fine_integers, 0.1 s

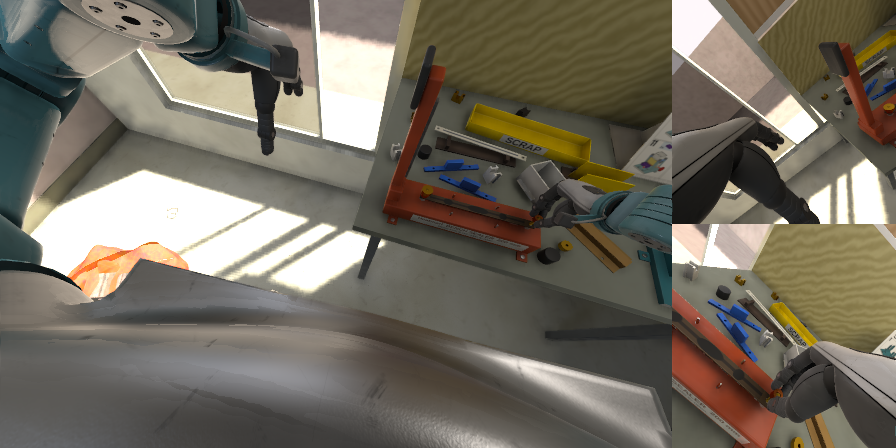R 459 -348 887, 0 0 -100, 100 -8 0, 9, tips 15 32 125, 24 56 126, 7 57 126. L 387 158 1107, 0 0 -100, -100 0 0, 96, tips 15 12 123, 21 -106 124, 4 -106 125. Base. Camera 121 14 1361, 42 10 -90, 24 -97 0
45855,-34825,88722,-23018,-21345,-24,903,1519,3238,12486,2397,5630,12597,658,5652,12561,38719,15793,110703,22213,-22211,-5,9600,1522,1199,12310,2118,-10567,12424,410,-10620,12529,0,0,0

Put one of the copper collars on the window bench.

45854,-34823,90322,-23019,-21332,-28,0,1602,3853,12348,2335,5384,12516,642,5422,12517,38729,15792,110699,22213,-22211,-5,9600,1522,1198,12310,2118,-10567,12424,410,-10620,12530,1,2,0
